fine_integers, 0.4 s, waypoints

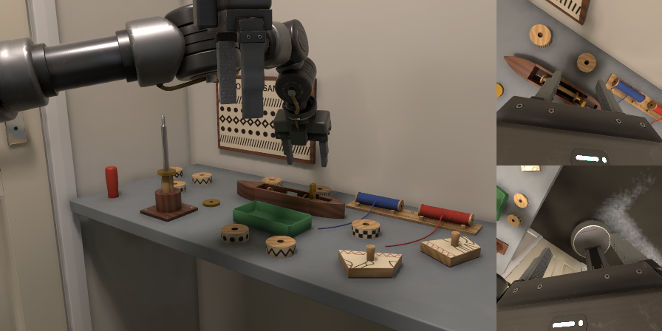R 453 62 300, 0 0 -100, 0 -100 0, 110. L 708 516 104, 27 40 -88, 83 -56 0, 66. Base. Camera 330 -474 366, 23 94 -25, 97 -24 -2
45266,6162,29951,-31415,-3,-3,11000,70779,51593,10379,-25091,-13258,-6363,6600,0,0,0

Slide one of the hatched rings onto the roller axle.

45240,6132,29962,-31417,-2,4,11000,73091,51948,7797,-25628,-12211,-6831,6600,-29,0,6
